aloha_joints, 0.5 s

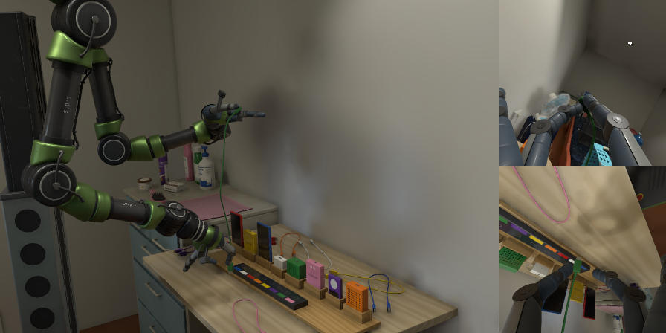R joints -24 -25 93 -53 -18 -83, 383 -78 118, 33 43 -84, -92 35 -18, 68, tips 0 -23 146, 12 103 128, -12 21 147. L joints -2 -2 105 119 -99 27, 471 -7 560, 37 -89 25, -89 -27 38, 46, tips 0 9 152, 12 -103 129, -12 -6 145. Torso joints 830. Base. Camera 161 -1550 748, 21 95 -23, 97 -23 -5
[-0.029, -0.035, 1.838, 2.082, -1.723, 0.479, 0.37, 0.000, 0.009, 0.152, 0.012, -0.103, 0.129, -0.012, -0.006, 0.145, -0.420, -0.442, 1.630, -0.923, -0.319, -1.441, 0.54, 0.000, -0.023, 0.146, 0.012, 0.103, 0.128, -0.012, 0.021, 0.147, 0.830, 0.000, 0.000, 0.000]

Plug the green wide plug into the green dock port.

[-0.029, -0.020, 1.826, 2.083, -1.743, 0.492, 0.25, 0.000, 0.000, 0.149, 0.012, -0.104, 0.129, -0.012, 0.003, 0.140, -0.378, -0.416, 1.577, -0.886, -0.216, -1.541, 0.54, 0.000, -0.022, 0.145, 0.012, 0.104, 0.128, -0.012, 0.021, 0.147, 0.830, 0.000, 0.000, 0.000]
